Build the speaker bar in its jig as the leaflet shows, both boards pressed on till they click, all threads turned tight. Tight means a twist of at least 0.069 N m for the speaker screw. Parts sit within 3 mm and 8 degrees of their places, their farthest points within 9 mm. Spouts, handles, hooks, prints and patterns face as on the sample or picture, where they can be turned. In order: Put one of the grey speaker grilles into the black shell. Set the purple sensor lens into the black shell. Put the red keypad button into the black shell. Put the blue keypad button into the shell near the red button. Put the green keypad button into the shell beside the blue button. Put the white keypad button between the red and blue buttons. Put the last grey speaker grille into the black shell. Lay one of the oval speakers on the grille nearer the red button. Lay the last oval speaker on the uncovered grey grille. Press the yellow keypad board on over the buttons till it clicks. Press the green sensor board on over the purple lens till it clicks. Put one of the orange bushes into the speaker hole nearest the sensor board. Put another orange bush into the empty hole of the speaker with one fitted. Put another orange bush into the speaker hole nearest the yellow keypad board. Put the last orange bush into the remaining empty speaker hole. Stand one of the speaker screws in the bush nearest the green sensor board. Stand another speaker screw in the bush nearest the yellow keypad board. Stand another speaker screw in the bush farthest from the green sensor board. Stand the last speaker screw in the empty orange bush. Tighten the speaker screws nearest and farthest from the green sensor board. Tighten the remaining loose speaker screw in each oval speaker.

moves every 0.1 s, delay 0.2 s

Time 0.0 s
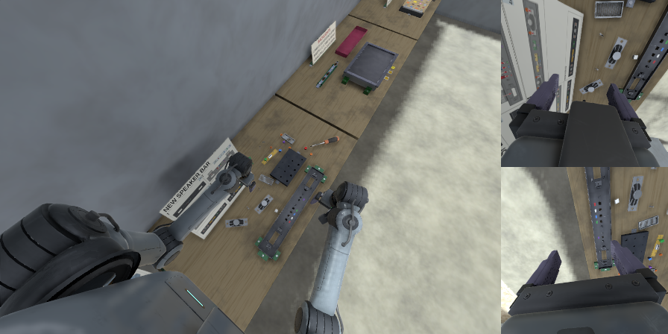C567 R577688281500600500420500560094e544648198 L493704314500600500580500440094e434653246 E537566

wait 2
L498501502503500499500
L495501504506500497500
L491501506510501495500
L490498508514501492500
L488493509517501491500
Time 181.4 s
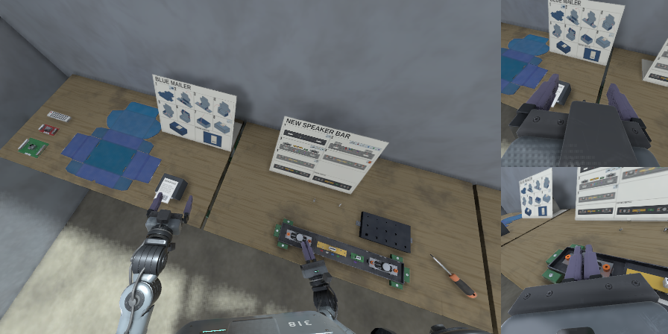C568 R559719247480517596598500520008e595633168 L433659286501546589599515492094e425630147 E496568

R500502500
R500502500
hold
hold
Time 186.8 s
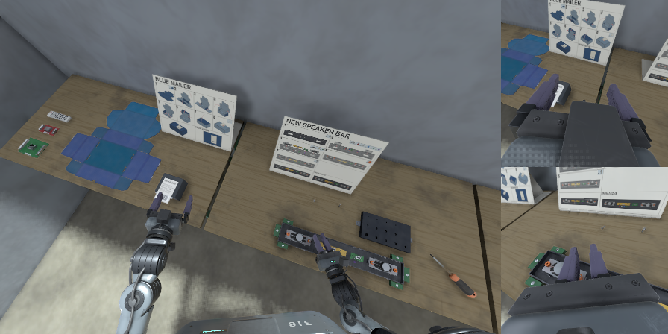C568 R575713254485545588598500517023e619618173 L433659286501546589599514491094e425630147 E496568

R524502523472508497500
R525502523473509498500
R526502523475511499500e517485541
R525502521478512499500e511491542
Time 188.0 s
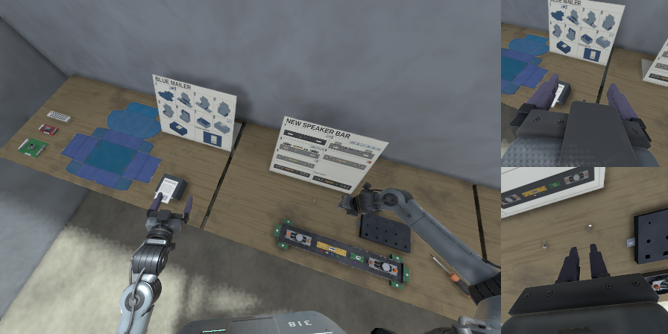C568 R611716287503600507590500457023e632613219 L433659286501546589599515492094e425630147 E496568

R504526504
R500521501500501500500
R499510500
hold
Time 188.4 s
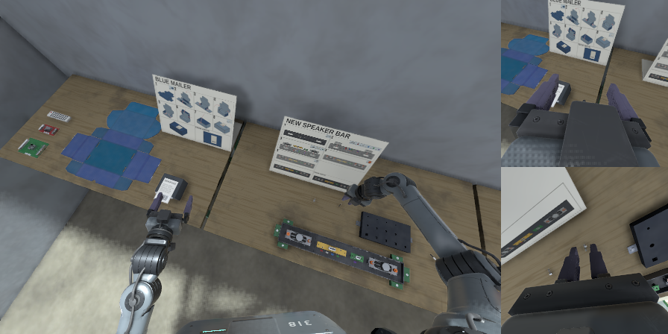C568 R618723294500600499578500438023e625619229 L433659286501546589599515492094e425630147 E496568

hold
hold
R500508500
R500515500
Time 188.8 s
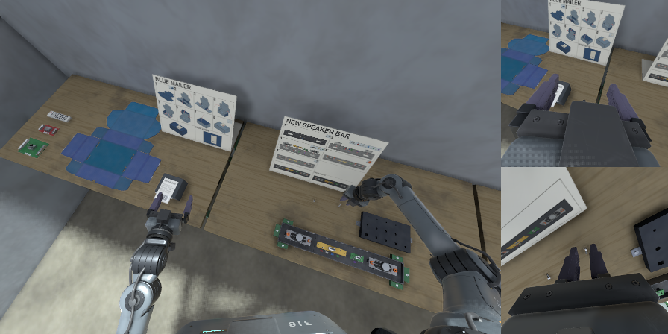C568 R618726294500600500578500438023e624620229 L433659286501546589599514492094e425630147 E496568

R499516499
R500514500
R500513499
R500510500
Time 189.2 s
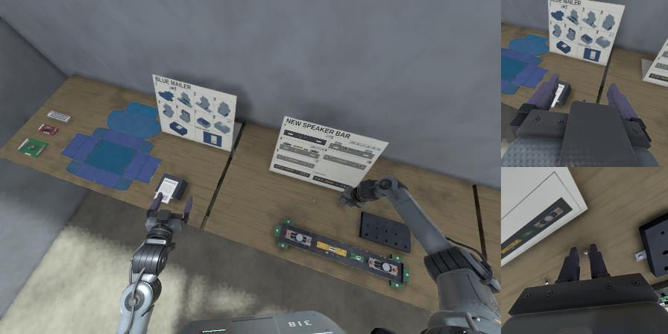C568 R618730294500600500578500438023e622622230 L433659286501546589599515492094e425630147 E496568

R500507500501499500500
R500504501
R500502500500500500500
R500502500500500500477
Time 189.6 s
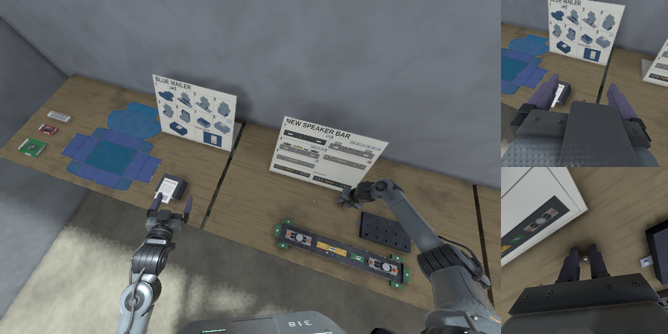C568 R618735294500600500578500438023e620624231 L433659286501546589599515492094e425630147 E496568

hold
hold
hold
hold
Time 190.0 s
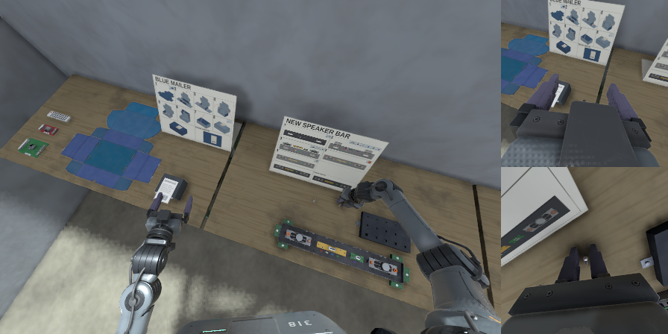C568 R618736293500600500578500438023e619624232 L433659286501546589599514492094e425630147 E496568

hold
hold
hold
R498492499
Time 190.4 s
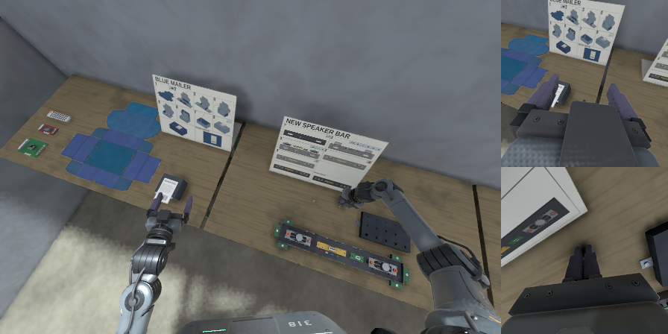C568 R618736294500600500579500438008e619624232 L433659286501546589599514492094e425630147 E496568

R498481499
R500465500
R498455499500499500500
R487461493500493500500e516485487
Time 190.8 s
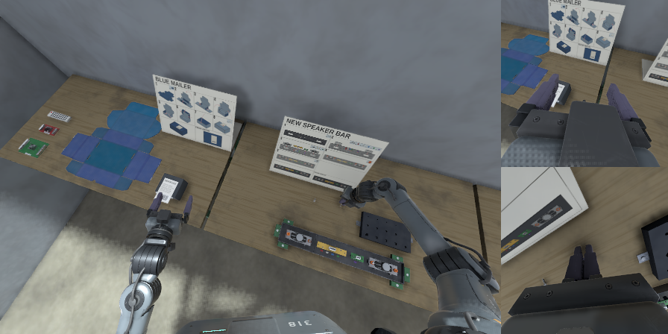C568 R618730293500600500579500438008e622622230 L433659286501546589599515492094e425630147 E496568

R473474486501486499500e511491485
R457487479505479497500
R447495475509475496500
R443498473514475495500
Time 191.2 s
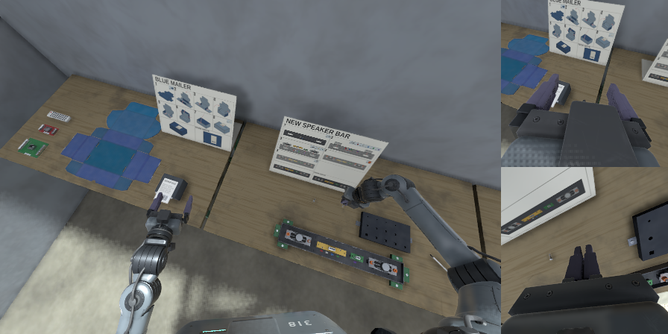C568 R610715290502600503587500451008e629616224 L433659286501546589599514492094e425630147 E496568

R445498474518477496500
R453498477517482498500e506494469
R463498482516487499500e500501467
R467499485516489499500e497503473
